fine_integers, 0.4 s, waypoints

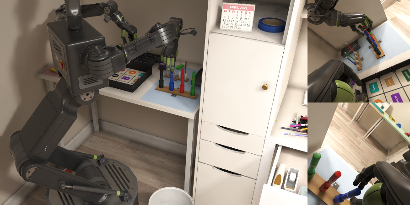R 491 -33 141, 0 -1 -100, -74 -67 0, 22, tips 15 28 125, 23 65 125, 6 65 126, -10 41 66, -21 39 59. L 376 222 193, 0 -1 -100, -71 70 -1, 7, tips 15 -31 125, 15 -63 125, 6 -43 75, -10 -40 66, -22 -39 60. Base. Camera -402 -1419 1006, 41 73 -55, 87 -49 0
49110,-3266,14135,28669,-12696,54,2199,1463,2827,12464,2341,6537,12542,603,6514,12564,-993,4070,6551,-2148,3898,5938,37620,22197,19298,12087,-28923,141,736,1510,-3098,12458,1516,-6322,12533,649,-4346,7459,-969,-4045,6645,-2155,-3939,5989,0,0,0

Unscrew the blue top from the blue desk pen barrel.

49080,-3247,14112,19413,-24644,24,2229,1480,2833,12467,2336,6557,12606,606,6507,12566,-997,4076,6536,-2103,3910,5921,37635,22175,19316,12092,-28925,142,766,1438,-3061,12469,1485,-6350,12536,640,-4348,7485,-972,-4047,6673,-2052,-3942,5949,9,6,3
